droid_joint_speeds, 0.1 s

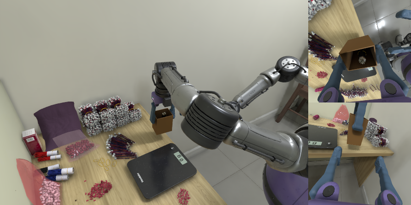R joints 98 -15 -119 79 -29 -25 -40, 462 320 61, 33 93 -17, 94 -34 0, 90. L joints -31 124 28 94 119 -80 11, 472 439 117, 0 0 -100, -14 -99 0, 74. Torso joints 25. Camera -54 796 649, 70 -41 -59, -50 -87 2

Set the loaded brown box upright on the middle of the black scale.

[0.01, -0.01, 0.00, 0.00, 0.01, -0.01, -0.01, 0.10, 0.52, -0.34, -0.34, 0.34, -0.21, -0.11, 0.73, 0.28, 0.000]
